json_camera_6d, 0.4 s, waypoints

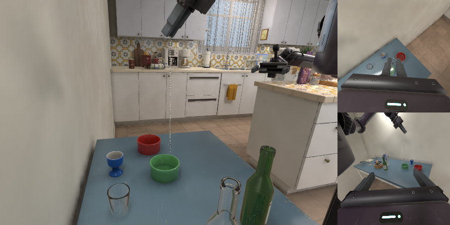R 431 -181 798, -63 33 -70, -77 -18 61, 110. L 2 -201 452, -57 62 54, 50 -25 83, 14. Camera 354, 3 -95 -31
{"right": {"position": [0.431, -0.181, 0.798], "rotation": [-0.071, -0.928, -0.367, -0.771, -0.182, 0.610], "gripper": 0.110}, "left": {"position": [0.002, -0.201, 0.452], "rotation": [-0.651, -0.739, 0.172, 0.505, -0.252, 0.825], "gripper": 0.014}}

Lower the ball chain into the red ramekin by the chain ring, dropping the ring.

{"right": {"position": [0.432, -0.181, 0.799], "rotation": [-0.070, -0.928, -0.367, -0.771, -0.183, 0.610], "gripper": 0.110}, "left": {"position": [-0.065, -0.234, 0.579], "rotation": [-0.641, -0.750, 0.165, 0.505, -0.250, 0.826], "gripper": 0.011}}
